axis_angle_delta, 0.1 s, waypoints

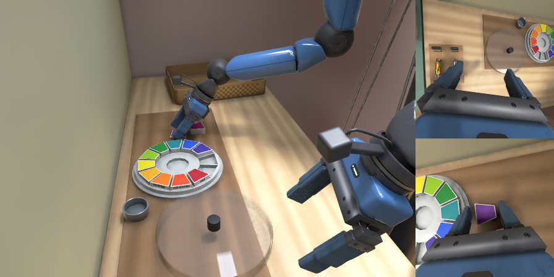R 469 -410 44, 60 -16 -79, -27 -96 0, 62. L 494 197 213, 40 -37 -84, -47 -87 16, 94. Base. Camera 726 410 528, -35 -78 -52, -91 42 -3

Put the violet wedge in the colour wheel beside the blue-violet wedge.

right position: 0.0 0.0 -0.2; rotation: -0.72 0.44 0.54 0.3; gripper: 4.1
left position: 0.0 0.0 0.0
base: -0.1 0.0 0.0
